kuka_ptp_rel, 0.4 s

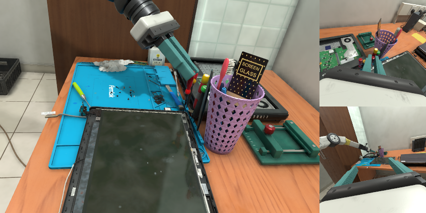R joints 18 40 1 123 87 77 14, 562 -24 256, 30 95 -7, 95 -30 1, 110. L joints 47 69 5 43 54 28 -83, 801 688 121, 80 12 -58, 14 -99 0, 11. Camera 1041 243 343, -48 69 -54, 77 62 12

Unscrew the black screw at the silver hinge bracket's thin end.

R: PTP_REL {A1 -0.02, A2 0.04, A3 0.01, A4 -0.06, A5 0.01, A6 -0.02, A7 0.04}
L: PTP_REL {A1 -0.04, A2 -3.24, A3 5.42, A4 10.05, A5 5.39, A6 -16.07, A7 -3.32}
L: GRIP(0.0)
